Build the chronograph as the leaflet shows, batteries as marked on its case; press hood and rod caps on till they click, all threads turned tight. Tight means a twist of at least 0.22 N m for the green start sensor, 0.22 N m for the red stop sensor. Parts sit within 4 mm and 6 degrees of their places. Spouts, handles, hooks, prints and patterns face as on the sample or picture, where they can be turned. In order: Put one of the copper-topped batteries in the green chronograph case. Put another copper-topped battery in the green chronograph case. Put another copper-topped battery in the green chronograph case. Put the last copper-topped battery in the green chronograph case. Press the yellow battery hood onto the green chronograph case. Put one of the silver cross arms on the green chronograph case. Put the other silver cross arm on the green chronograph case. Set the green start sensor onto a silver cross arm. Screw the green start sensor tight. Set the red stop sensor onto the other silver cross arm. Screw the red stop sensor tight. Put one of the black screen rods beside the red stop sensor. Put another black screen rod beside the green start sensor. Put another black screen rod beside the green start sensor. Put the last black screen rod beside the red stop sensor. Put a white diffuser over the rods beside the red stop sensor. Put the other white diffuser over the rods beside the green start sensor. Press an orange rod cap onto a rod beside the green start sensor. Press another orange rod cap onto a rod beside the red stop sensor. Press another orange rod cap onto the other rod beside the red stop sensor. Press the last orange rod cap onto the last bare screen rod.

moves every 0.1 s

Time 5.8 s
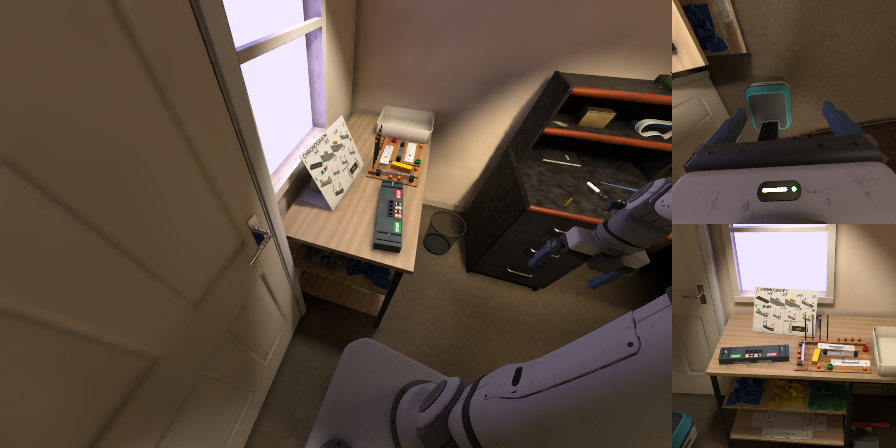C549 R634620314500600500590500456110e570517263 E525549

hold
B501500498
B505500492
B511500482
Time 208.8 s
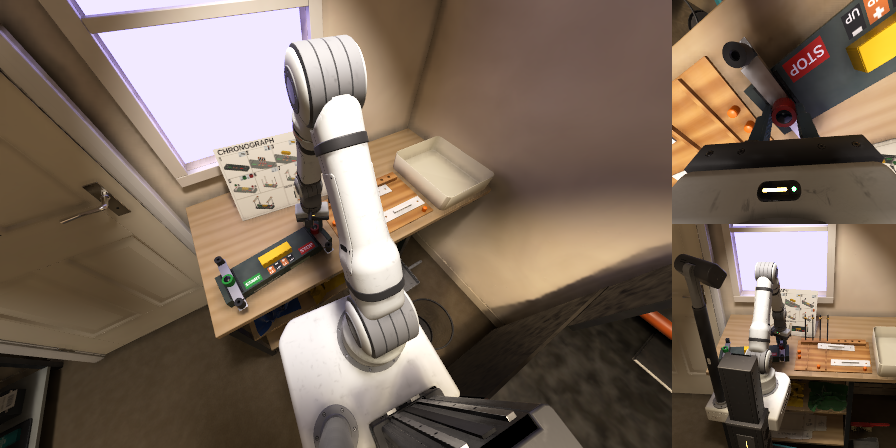C553 R481674373501600500400500491033e496532335 E477554

R500500500500534500500
R500500500500549500500
R500500500500554500500
R500500500500555500500
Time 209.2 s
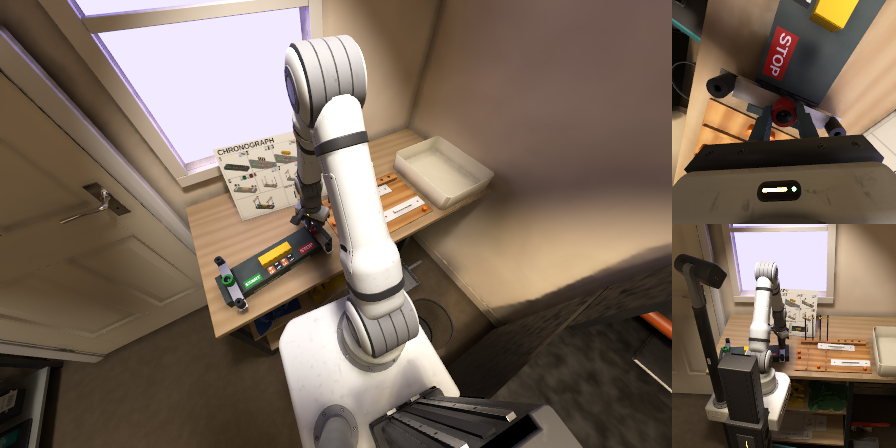C553 R481674373500600500414500552033e496532335 E477554

R500500500500555500500
R500500500500555500500
R500500500500555500500
R500500500500554499500
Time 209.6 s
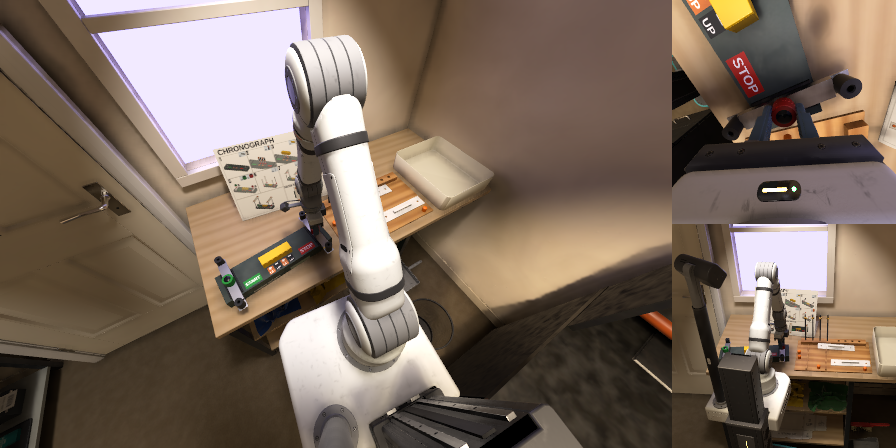C553 R481674373500600500469500595033e496532335 E477554

R500500500500554499500
R501500500500555500500
R501500500500555499500
R500500500500555499500
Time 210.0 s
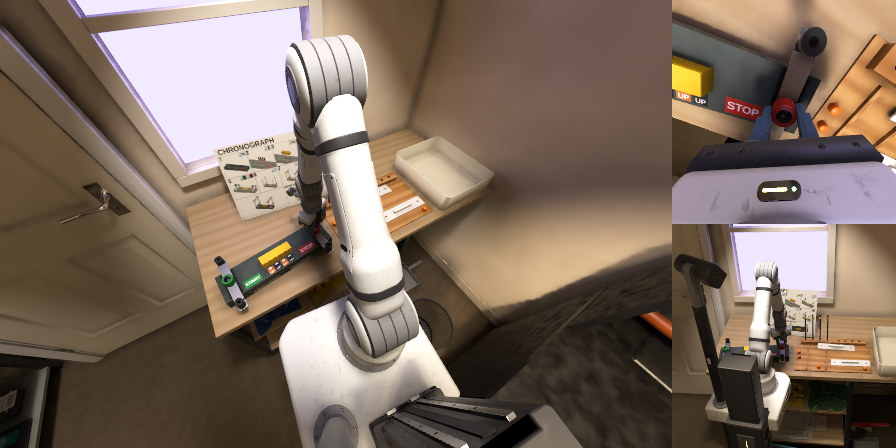C553 R481674373500600500557500582033e497532335 E477554

R500500499500555499500
R500500499500554499500
R500500499500554499500
R500500499500555499500
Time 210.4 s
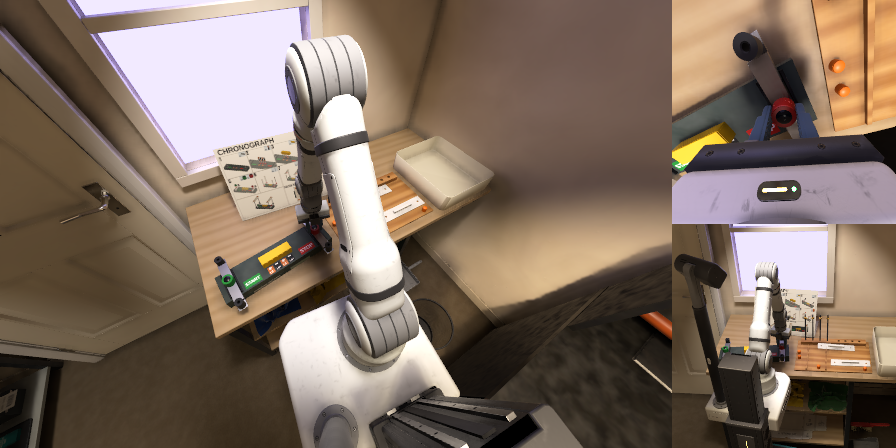C553 R481675373500600500599500516033e496532335 E477554

R500499499500555500500
R500499499500555500500
R500499499499554500500
R500499499499554500500
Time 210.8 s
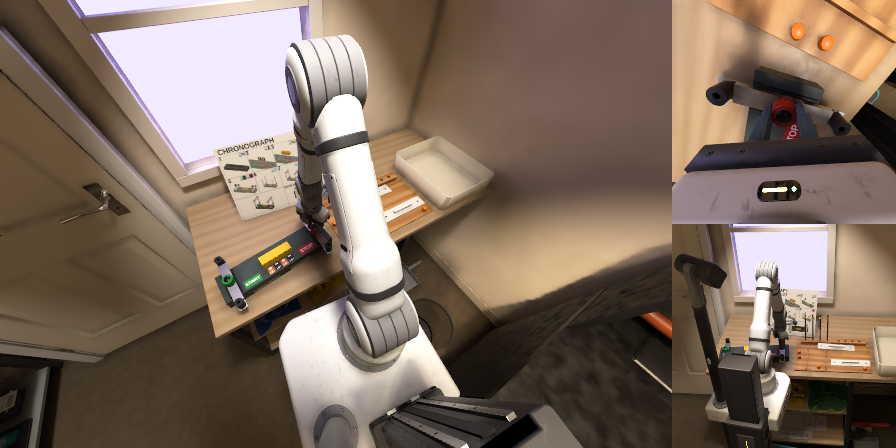C553 R481675373500600500579501439033e497532335 E477554

R499499499499555500500
R499499499499555500500
R499499499499555500500
R499499500499555500500
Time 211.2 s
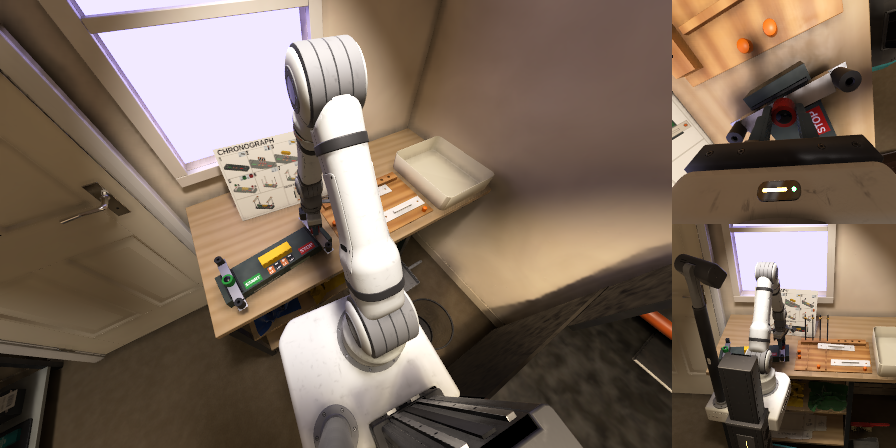C553 R481675373500600501510501400033e496532335 E477554

R499499500499555500500
R499499500499555500500
R499499500500555500500
R499499500500542500500
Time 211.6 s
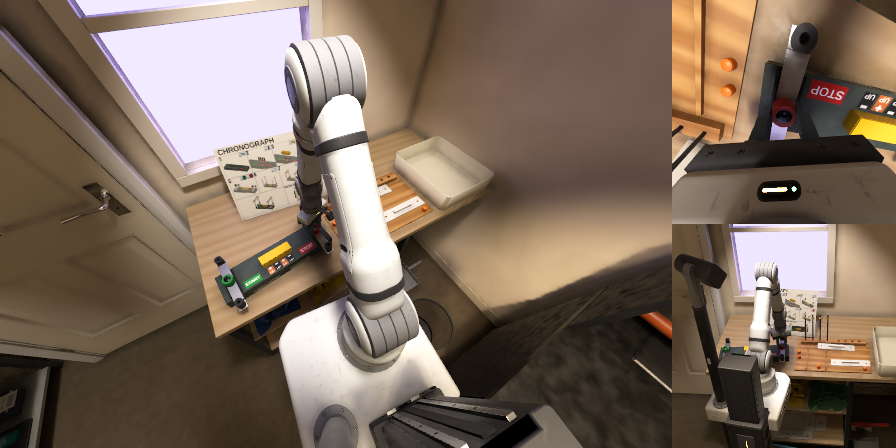C553 R481675373500600500434501425033e496532335 E477554

R499499500500521500500
hold
hold
hold
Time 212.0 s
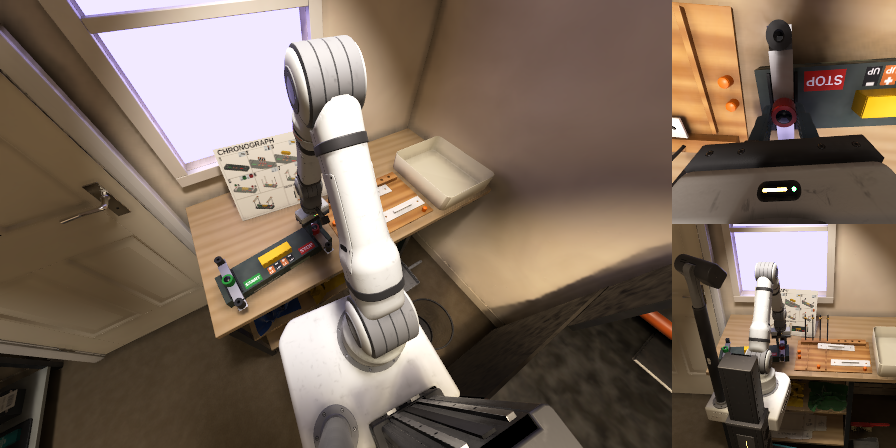C553 R481675373500600500421501439033e496532335 E477554

R499499500500499500510
R499499500500499500509
hold
hold
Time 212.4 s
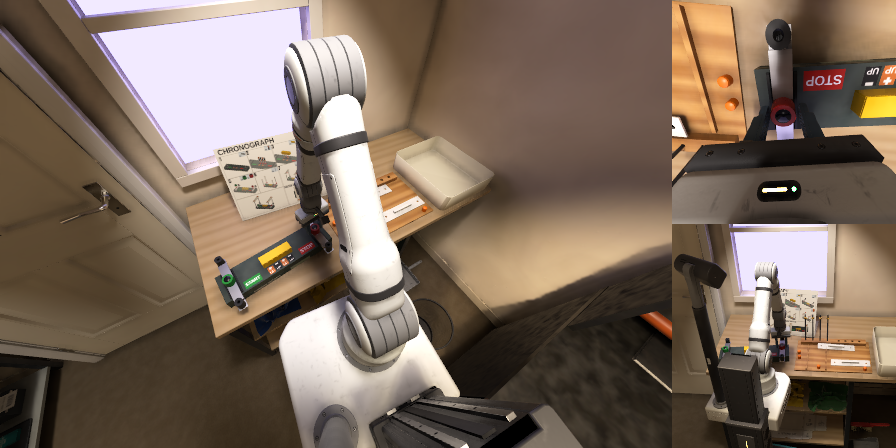C553 R481674373500600500422501438042e496532335 E477554

R500500500500488501500
R500500500500466501500
R501500500500451500500
R501499500500446500500
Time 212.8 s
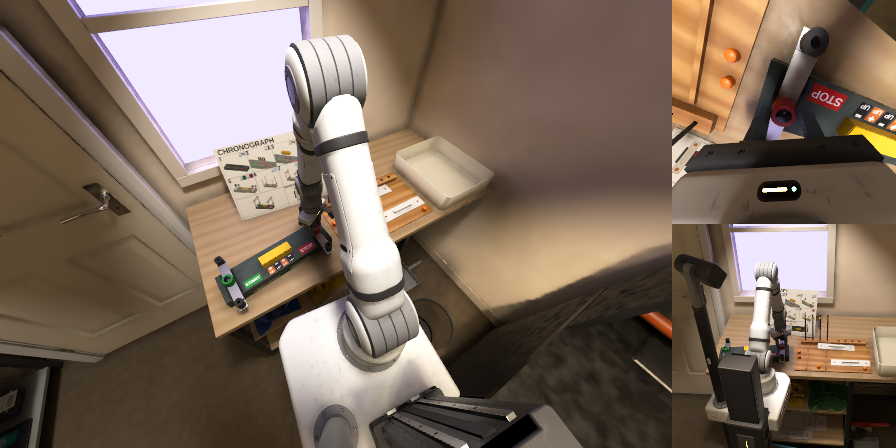C553 R481675373500600500454500411042e496532335 E477554

R500499500500446500500
R500500500500446500500
R500500500500445500500
R500500500500445500500
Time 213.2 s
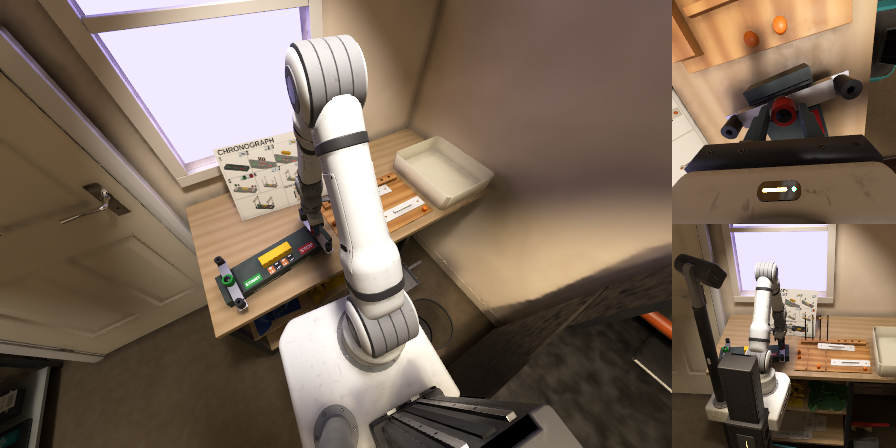C553 R481674373500600500543500409042e497532335 E477554

R500500500500445500500
R500500500500445500500
R500500500500446500500
R500500500500446500500
